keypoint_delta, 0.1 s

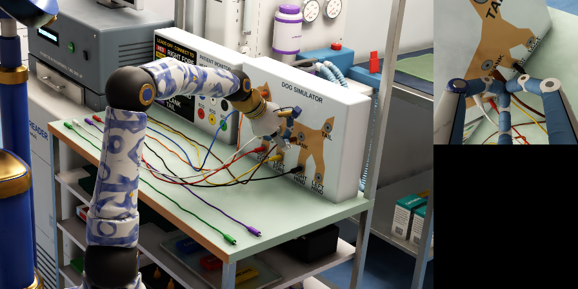R 208 707 1651, 56 71 43, -55 71 -44, 3, tips 0 -10 132, 9 3 134, -8 3 134. Base. Camera 842, 2 40 92, 100 -5 0

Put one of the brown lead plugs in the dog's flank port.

R501500500498503500503497504t500500500i496500498m504499498 B500500500
